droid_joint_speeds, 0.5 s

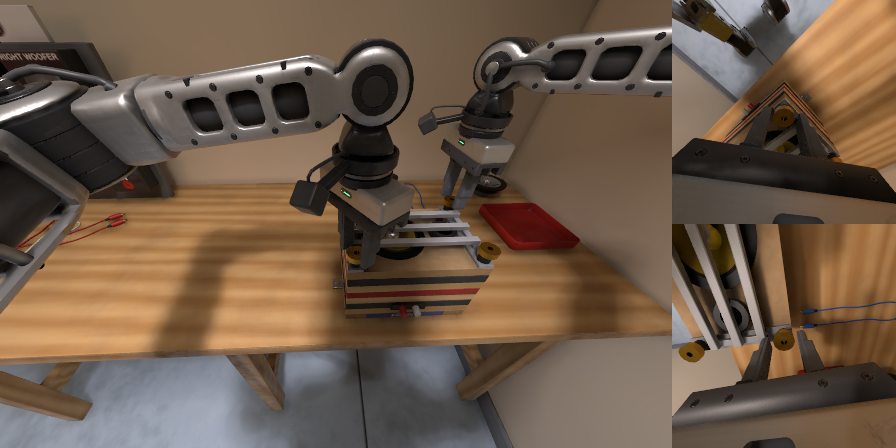R joints 122 40 -120 86 -65 84 122, 495 -230 1062, 0 0 -100, 99 12 0, 36. L joints 100 10 -82 100 101 -98 -141, 353 -31 1062, 0 0 -100, 80 60 0, 36. Torso joints 420. Base. Head 0 40. Camera 125 0 1302, 77 0 -64, 0 -100 0

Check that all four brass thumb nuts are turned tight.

[0.18, 0.19, 0.05, 0.18, 0.02, 0.17, -0.64, 0.67, 0.16, 0.07, 0.00, -0.18, 0.14, -0.06, 0.52, 0.67, -0.001, 0.000, 0.000, 0.000, 0.00, 0.00]
